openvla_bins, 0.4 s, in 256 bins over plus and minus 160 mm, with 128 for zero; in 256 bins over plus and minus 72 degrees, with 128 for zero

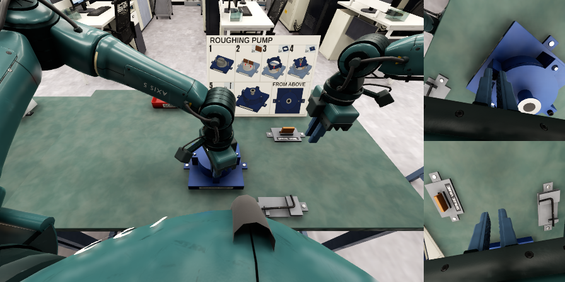R 271 -15 466, 0 66 75, 0 75 -66, 14. L 11 81 470, 0 67 74, -39 -68 62, 9. Base. Head 10 49. Camera 486, 0 -66 -75

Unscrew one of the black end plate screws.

128 128 128 128 128 128 33 128 128 128 129 69 62 0 128 128 128 128 128
